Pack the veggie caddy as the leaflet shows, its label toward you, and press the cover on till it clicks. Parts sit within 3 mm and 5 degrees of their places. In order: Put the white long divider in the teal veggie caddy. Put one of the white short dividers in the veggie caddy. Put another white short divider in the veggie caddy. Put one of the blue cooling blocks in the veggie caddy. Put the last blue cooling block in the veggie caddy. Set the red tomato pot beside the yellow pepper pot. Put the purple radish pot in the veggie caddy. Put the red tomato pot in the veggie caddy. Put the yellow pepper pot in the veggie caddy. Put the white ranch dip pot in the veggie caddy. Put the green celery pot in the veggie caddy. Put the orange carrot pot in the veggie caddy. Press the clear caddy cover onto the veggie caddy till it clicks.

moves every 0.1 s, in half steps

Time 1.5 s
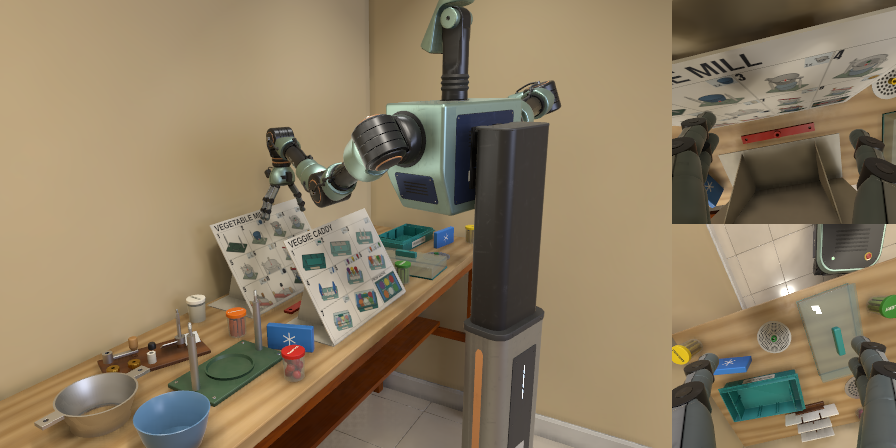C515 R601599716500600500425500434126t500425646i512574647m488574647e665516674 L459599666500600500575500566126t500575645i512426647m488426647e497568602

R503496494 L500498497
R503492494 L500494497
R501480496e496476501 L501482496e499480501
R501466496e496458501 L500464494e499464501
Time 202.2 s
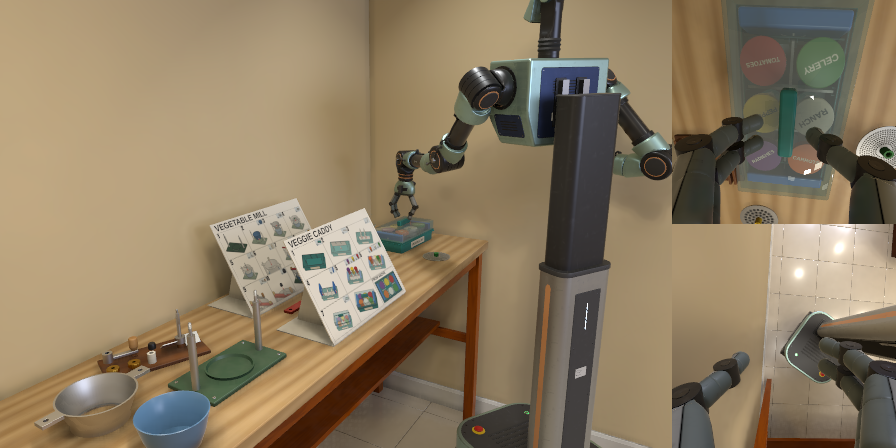C515 R726626716524595479455492411068t500457646i512542646m488542647e760568665 L570632780495600505579507439043t500531645i512471646m488471646e597565702

L500412496
L499414497i500499500m500499500
L499432497
L498450499
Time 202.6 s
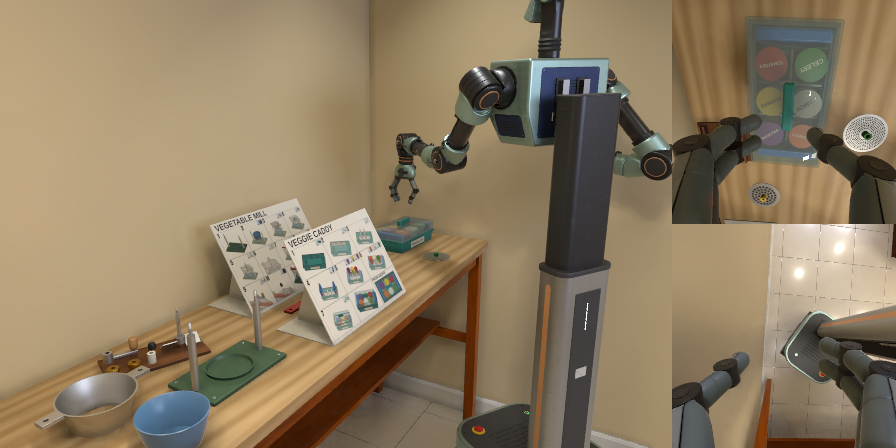C515 R726626716524595479455492411068t500457646i512542646m488542647e760568665 L570616780495600505579507439044t500531645i512470646m488470646e599565702

L499476497
L499490497
hold
hold
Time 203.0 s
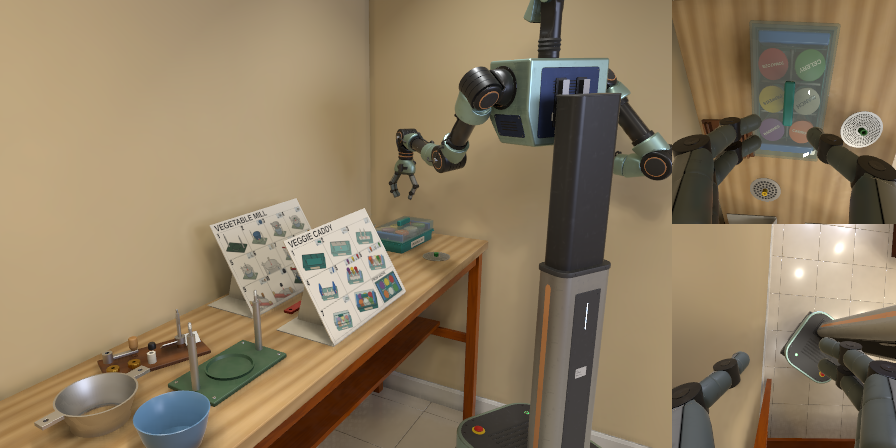C515 R726626716524595479455492411068t500457646i512542646m488542647e760568665 L570613780495600505579507439045t500531645i512470646m488470646e599564703

hold
hold
hold
hold
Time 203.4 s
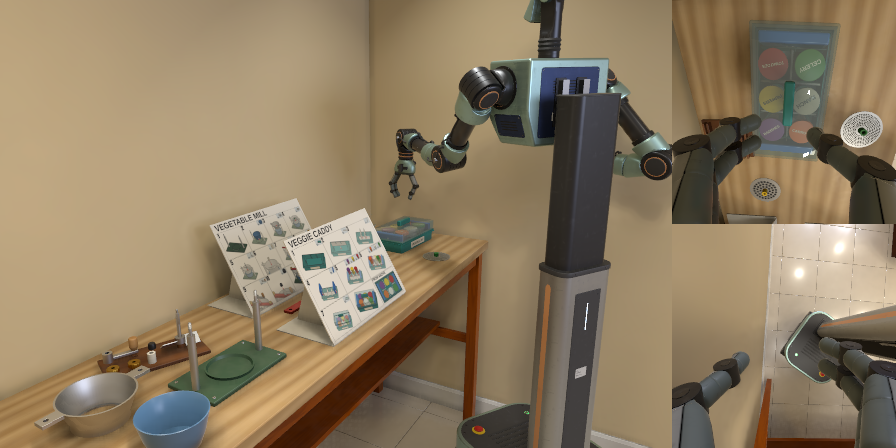C515 R726626716524595479455492411068t500457646i512542646m488542647e760568665 L570613780495600505579507439045t500531645i512470646m488470646e599564703

hold
hold
hold
hold
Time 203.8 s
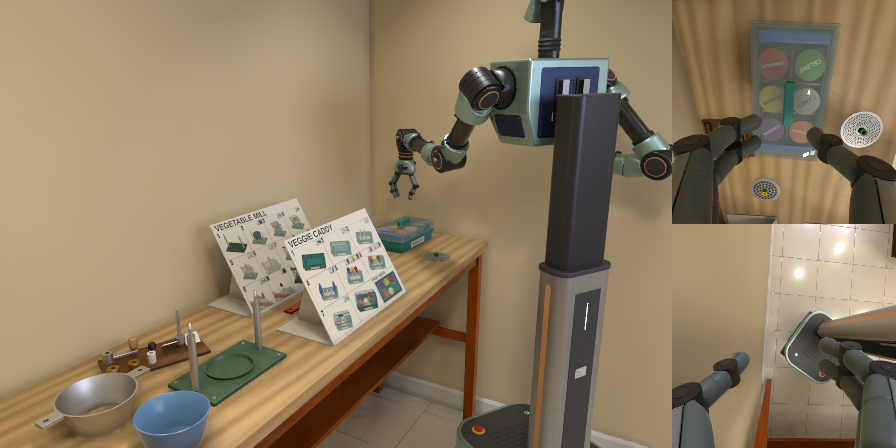C515 R726626716524595479455492411068t500457646i512542646m488542647e760568665 L570613780495600505579507439045t500531645i512470646m488470646e599564703

done
